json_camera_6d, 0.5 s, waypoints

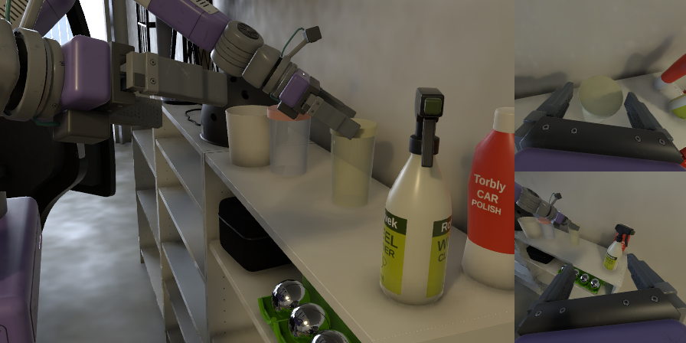R -73 -65 528, 74 6 67, 67 -13 -73, 94. L 154 -84 960, 84 54 9, -10 30 -95, 94. Camera 358, 0 -95 -31
{"right": {"position": [-0.073, -0.065, 0.528], "rotation": [-0.041, -0.990, 0.132, 0.666, -0.126, -0.735], "gripper": 0.094}, "left": {"position": [0.154, -0.084, 0.960], "rotation": [0.535, -0.787, -0.307, -0.096, 0.304, -0.948], "gripper": 0.094}}

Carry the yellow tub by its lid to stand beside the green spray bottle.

{"right": {"position": [-0.073, -0.065, 0.528], "rotation": [-0.041, -0.990, 0.132, 0.666, -0.126, -0.735], "gripper": 0.094}, "left": {"position": [0.181, -0.068, 0.962], "rotation": [0.533, -0.788, -0.307, -0.095, 0.305, -0.948], "gripper": 0.094}}
